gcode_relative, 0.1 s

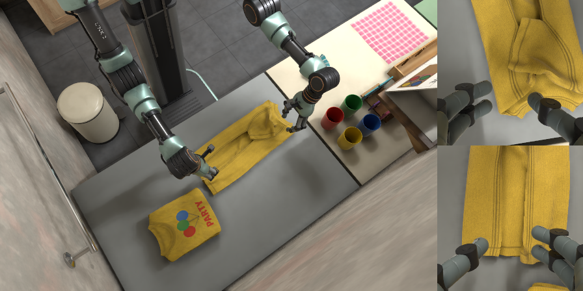R 532 -158 91, -7 34 -94, 98 20 1, 46, tips 0 -32 146, 12 31 147, -12 31 147. L 566 181 108, -1 -33 -94, -97 22 -6, 38, tips 0 28 145, 12 -27 147, -12 -27 146. Base. Camera 813 -303 1197, -27 19 -94, 56 83 1

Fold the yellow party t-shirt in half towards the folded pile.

T1 G91 G1 X1.9 Y1.7 Z0.4 A0.5 B-0.7 C0.8 S46.6
T2 G91 G1 X1.3 Y0.0 Z-0.3 A0.8 B-1.3 C-7.0 S37.9
